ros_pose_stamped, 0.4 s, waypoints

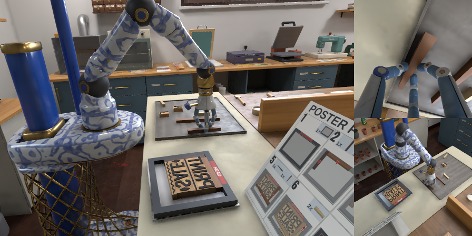R 500 -7 33, 0 -1 -100, 11 99 0, 21, tips 0 -20 147, 15 10 146, -15 10 146. Base. Camera 298 -879 452, 8 92 -39, 99 -11 -4
pose: {position: {x: 0.4997, y: -0.0072, z: 0.0329}, orientation: {x: 0.055, y: 0.998, z: -0.003, w: 0.002}}
gripper: {position: 0.0211}
thumb: {thumb_x: 0.0000, thumb_y: -0.0197, thumb_z: 0.1468}
index: {index_x: 0.0147, index_y: 0.0100, index_z: 0.1462}
middle: {middle_x: -0.0148, middle_y: 0.0104, middle_z: 0.1457}
base: {forward: 0.0000, left: 0.0000, turn_left: 0.000}

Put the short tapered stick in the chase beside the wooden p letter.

pose: {position: {x: 0.4964, y: -0.0200, z: 0.0625}, orientation: {x: 0.098, y: 0.995, z: -0.003, w: 0.003}}
gripper: {position: 0.0063}
thumb: {thumb_x: 0.0000, thumb_y: -0.0154, thumb_z: 0.1455}
index: {index_x: 0.0123, index_y: 0.0070, index_z: 0.1449}
middle: {middle_x: -0.0129, middle_y: 0.0081, middle_z: 0.1447}
